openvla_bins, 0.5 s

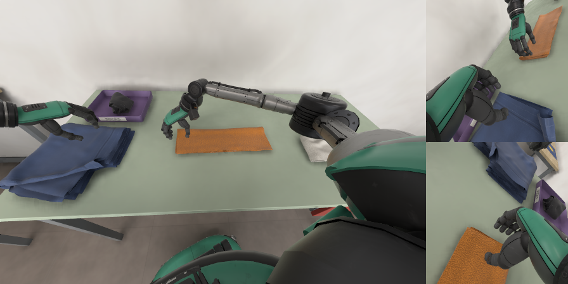R -142 -27 586, 2 65 76, -100 6 -2, 53, tips 15 13 124, 21 81 125, 4 81 125, -13 81 121, -27 83 109. L -407 -36 456, 16 46 88, -65 72 -26, 42, tips 15 -18 124, 21 -75 125, 4 -76 125, -13 -75 122, -28 -78 109. Base. Head -26 43. Camera 1292, 5 -65 -76

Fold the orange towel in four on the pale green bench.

126 140 143 128 125 128 140 128 128 128 128 128 128 128 128 128 128 128 128 128 128 128 128 128 128 128 128 128 112 128 128 128 128 128 128 128 128 128 128 128 128 128 128 128 128 128 128 128 128
